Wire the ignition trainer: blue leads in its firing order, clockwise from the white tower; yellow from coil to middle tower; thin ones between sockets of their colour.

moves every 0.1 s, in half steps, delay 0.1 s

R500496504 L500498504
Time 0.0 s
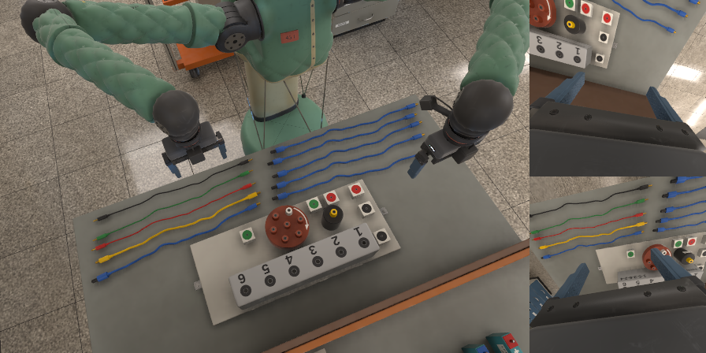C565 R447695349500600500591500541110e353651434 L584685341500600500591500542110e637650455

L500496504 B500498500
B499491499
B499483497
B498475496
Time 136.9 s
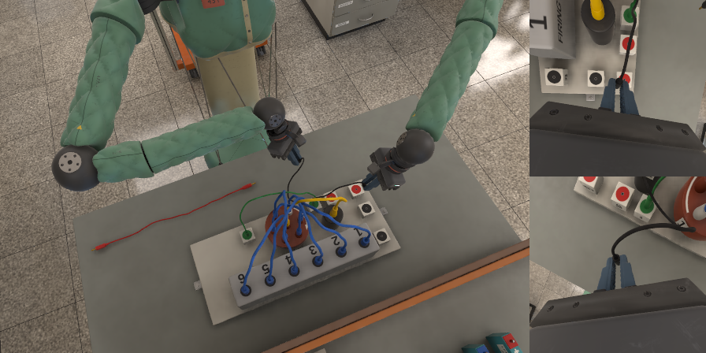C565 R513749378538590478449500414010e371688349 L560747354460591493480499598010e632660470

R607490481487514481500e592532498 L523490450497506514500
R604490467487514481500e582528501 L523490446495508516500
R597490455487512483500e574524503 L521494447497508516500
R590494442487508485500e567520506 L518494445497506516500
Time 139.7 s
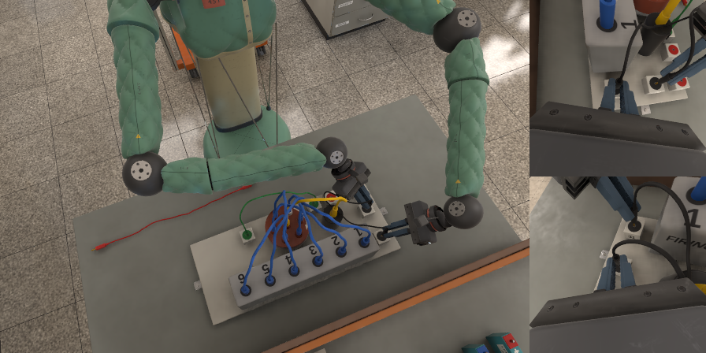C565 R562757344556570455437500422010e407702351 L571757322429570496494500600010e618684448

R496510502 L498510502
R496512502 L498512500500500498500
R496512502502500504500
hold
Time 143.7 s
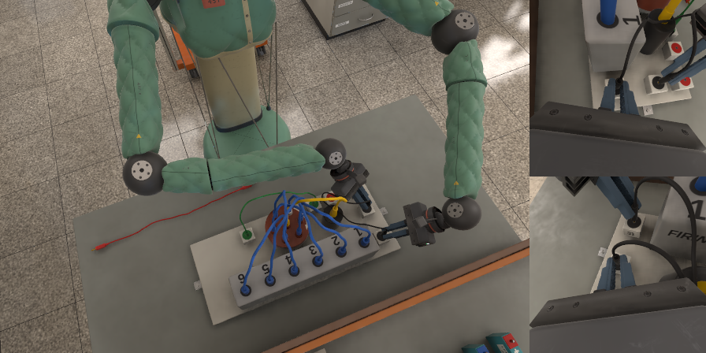C565 R562759345555570455437500422010e407703352 L571758322429570496495500600010e617686447

L496500502
hold
hold
R496502502 L496504502
R496510502 L496510502
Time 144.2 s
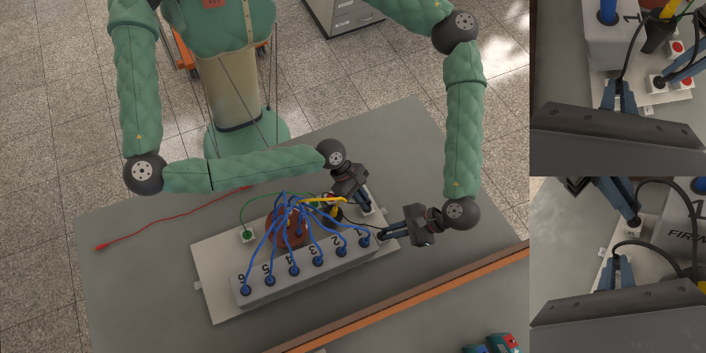C565 R562759345555570455437500422010e407703352 L571759322429570496495500600010e617686447

R496516502 L496514502
R498518502 L496518502
R498522502 L496520502
R498526500 L496520500
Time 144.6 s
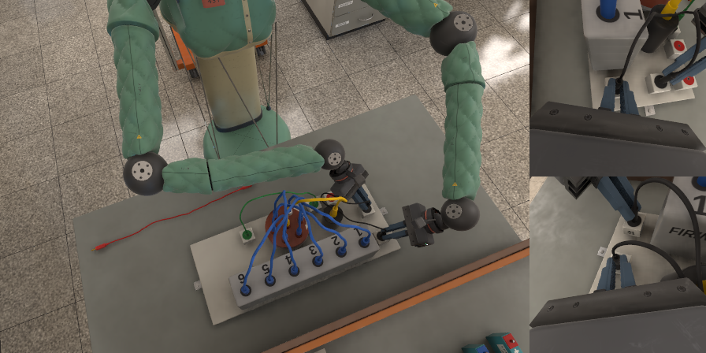C565 R562760345556569454437500422010e407705352 L571761322429570496494500600010e617688447

L496520500
R496520500
hold
hold
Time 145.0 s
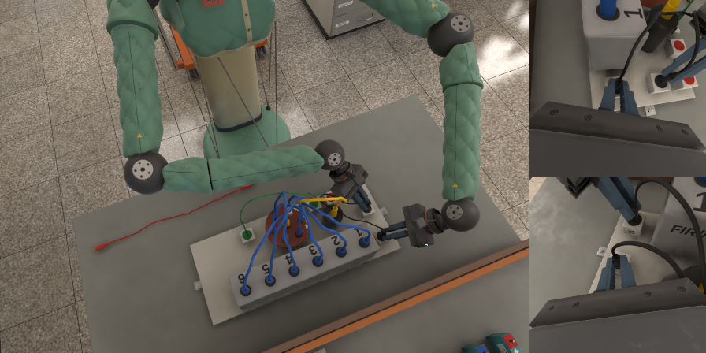C565 R562761345557569454437500422011e407706353 L571761322428569496495500600010e616689446

R496506502 L496506502
R496494502e506486496 L496494502
R496492502 L496492502
R496490502500500502510 L496492502500500496510
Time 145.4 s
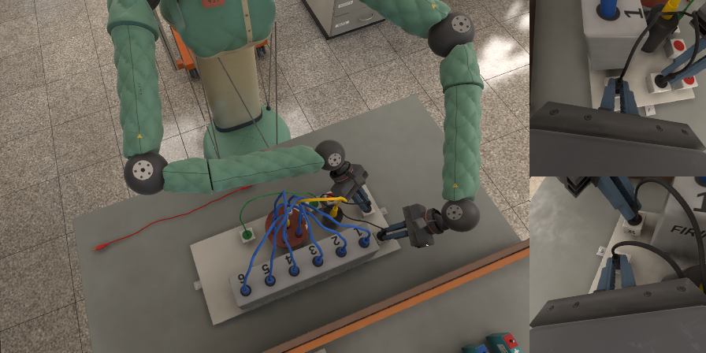C565 R562761345556570455437500422011e407705352 L571761322428569497495499600010e616688446

R496492502498500500506 L496494502498500498507
R494494502
hold
L498496502
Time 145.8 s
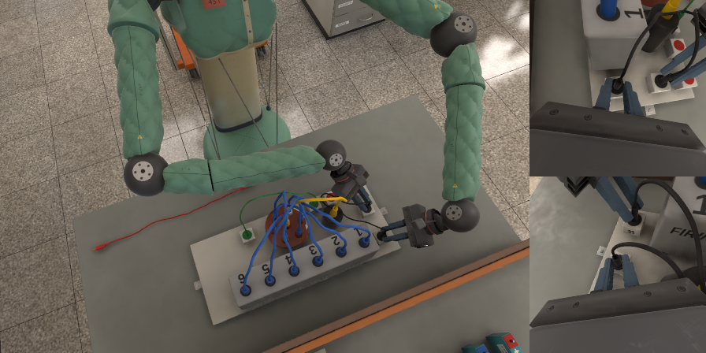C565 R562760344555570455437500422017e407703352 L570761322429570497495500600020e616687447

hold
hold
hold
R498498502
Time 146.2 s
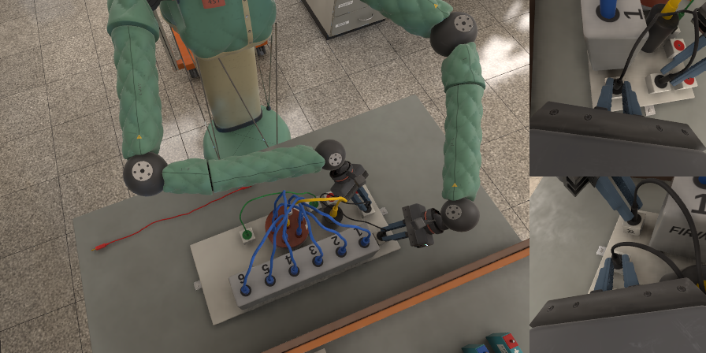C565 R562760345555570455437500422017e407703352 L571760322429570497495500600017e617687447

hold
hold
R487474511 L512474503
R473448522 L526448506500498498500e499480492
R460428533502500500500 L539430515500498496500e508466501
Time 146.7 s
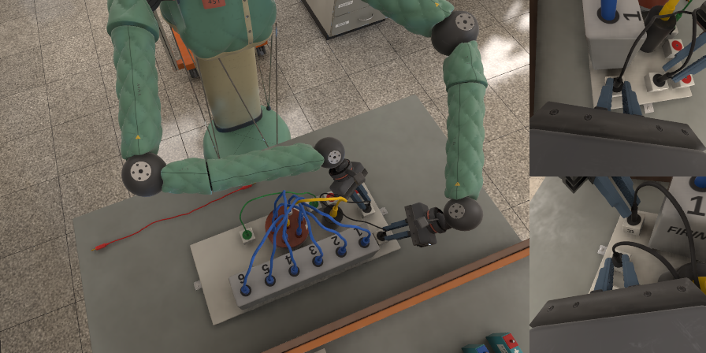C565 R560757346555570455437500422017e406703352 L573757322429570496495500600017e617686447

R449422545502500502500 L544426529500498494500
R440432560504498506500e467460488 L544442553501496488500
R431456573509498511500 L539470578503492482500
R423478575511498513500 L534498594503490478500
